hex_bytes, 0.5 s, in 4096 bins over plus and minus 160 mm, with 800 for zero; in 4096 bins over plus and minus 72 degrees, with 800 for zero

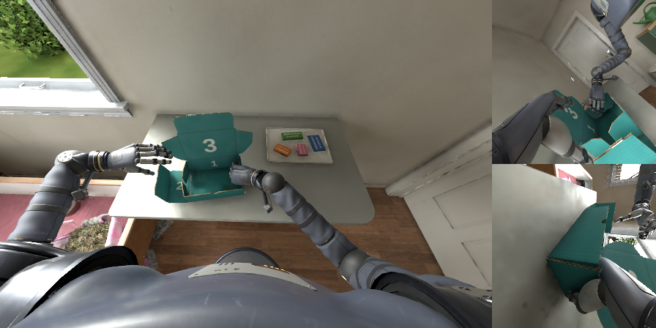R -22 605 360, -3 67 75, -100 5 -8, 4, tips 12 37 123, 22 55 123, 5 56 123, -12 57 122, -27 58 109. L -299 476 306, 62 75 24, -76 65 -6, 96, tips 15 12 123, 21 -103 125, 4 -106 126, -12 -107 122, -28 -104 102. Base. Head 5 56. Camera 1482, 0 83 55, 100 0 0

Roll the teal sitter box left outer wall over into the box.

800800800800800800FFA8037F880D80080080080080080080080080080080080081EA8A9738DD83E7DD000800800800800800800800800800800800800800800800800800800800800
